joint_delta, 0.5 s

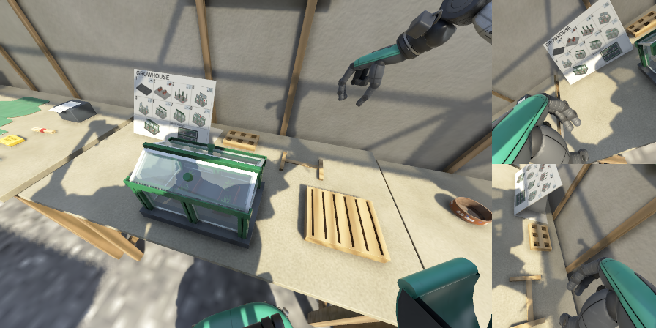R joints 113 80 -83 88 99 -76 -11, 521 -438 314, 0 0 -100, 94 34 0, 34, tips 14 22 124, 24 71 126, 6 71 125, -10 40 66, -22 39 60. L joints 66 70 -23 88 84 -90 -11, 518 439 313, -1 0 -100, -94 35 1, 34, tips 15 -23 124, 23 -71 125, 6 -71 125, -10 -41 65, -22 -39 59. Torso joints 239. Base. Head -14 37. Camera 141 -22 495, 69 -20 -69, -25 -97 3

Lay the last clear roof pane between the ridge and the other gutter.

done
